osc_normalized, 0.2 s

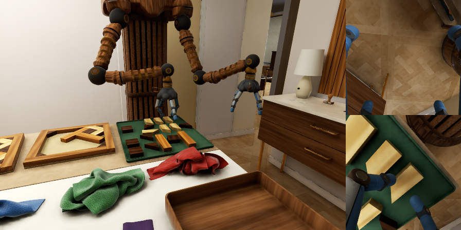R 438 -43 59, 0 0 -100, 8 100 0, 44, tips 0 -32 178, 146 0 158, 0 31 178, -146 0 158. L 680 393 117, 0 0 -100, 0 -100 0, 195, tips 0 110 179, 110 0 179, 0 -110 179, -110 0 179. Base. Camera 1557 -540 466, -85 41 -32, 43 90 1

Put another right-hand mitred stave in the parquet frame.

[-0.002, 0.002, -0.008, -0.001, -0.001, -0.009, 0.55, 0.000, 0.000, 0.000, 0.000, 0.000, 0.000, 0.000, 0.000, 0.000, 0.000, 0.000, 0.000, 0.000, 0.000, 0.000, 0.000, 0.000, 0.000, -1.00, 0.000, 0.000, 0.000, 0.000, 0.000, 0.000, 0.000, 0.000, 0.000, 0.000, 0.000, 0.000, 0.000, 0.000, 0.000]
